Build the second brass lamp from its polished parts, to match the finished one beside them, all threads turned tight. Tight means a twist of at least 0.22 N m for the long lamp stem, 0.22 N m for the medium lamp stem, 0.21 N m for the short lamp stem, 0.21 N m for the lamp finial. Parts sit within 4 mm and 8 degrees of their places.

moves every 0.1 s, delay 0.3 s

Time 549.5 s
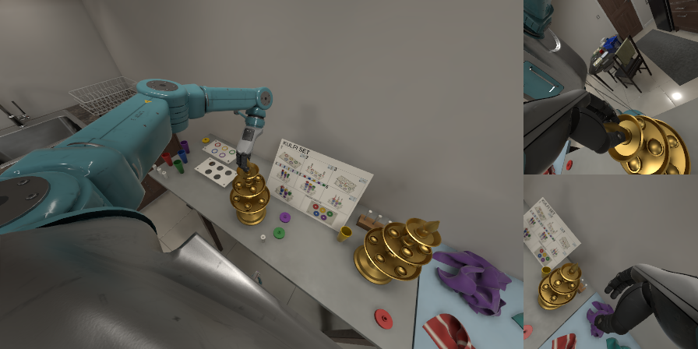C547 R629569261500600500540500592042t515518624i524575625m507575625e623548171 L488609364501600500532500595015t520469624i525439625m506437625e450543342 E535547

Lt493472488i498511496m500513494
Lt495491497i499504499m500505498
Lt500501500i500499500m500499500
Lt499501500i500499500
Lt498501500i500498500m500498500
Lt498502500i500498500m500498500
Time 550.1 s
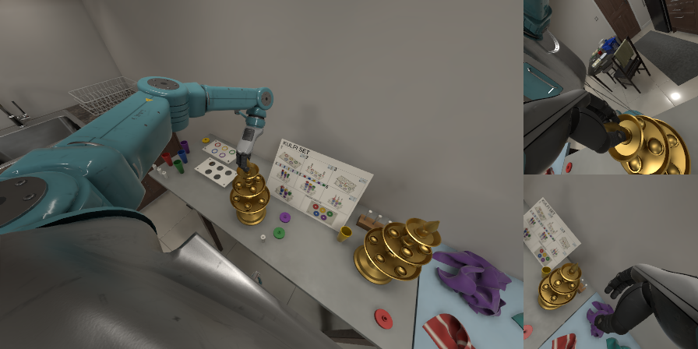C547 R630569261500600500540500592042t515518624i524575625m507575625e623548171 L489609364501600500533500594017t522470624i525438625m506436626e450543342 E535547

Lt497505500i499494500m500494500
Lt495511500i499489500m500490500
Lt495510500i499490500
Lt496506500m501495500
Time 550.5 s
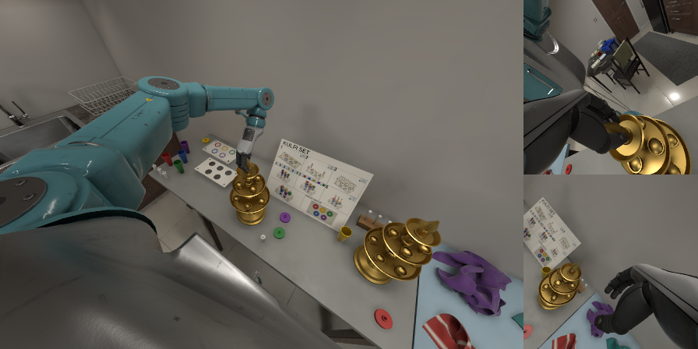C547 R630569261500600500540500592042t515518624i524575625m507575625e623548171 L489609364501600500534500594024t521473624i525435625m506433626e450543342 E535547

hold
Lt499500500
L500499500
L500493500
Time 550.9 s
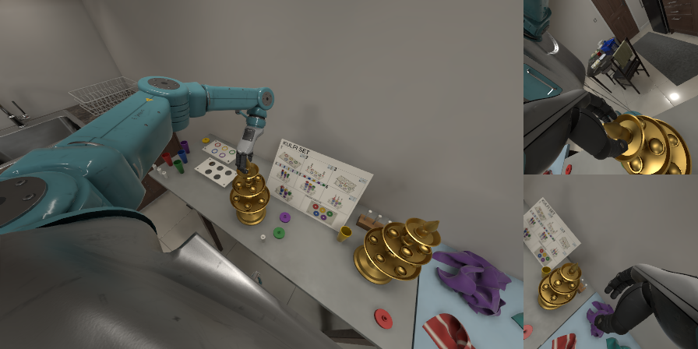C547 R630569261500600500540500592042t515518624i524575625m507575625e623548171 L489609364501600500534500594043t515482624i524425625m507425626e450543342 E535547

L500485500
L500475500
L500467499500499500500
L499465500500493500500
